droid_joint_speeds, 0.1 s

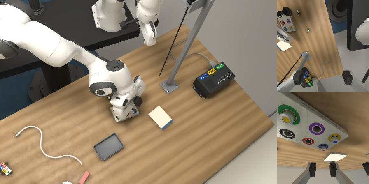R joints 42 58 7 76 -32 22 39, 603 239 69, 38 24 -89, -54 84 -1, 27. L joints -3 -42 3 163 3 59 78, 370 362 290, 0 -1 -100, -99 17 -1, 80. Camera 989 -99 1262, -34 29 -90, 43 89 13

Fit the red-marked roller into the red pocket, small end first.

[0.00, 0.00, 0.00, 0.00, 0.00, 0.00, 0.00, 0.66, 0.00, 0.00, 0.00, 0.00, 0.00, 0.00, 0.00, 0.00]
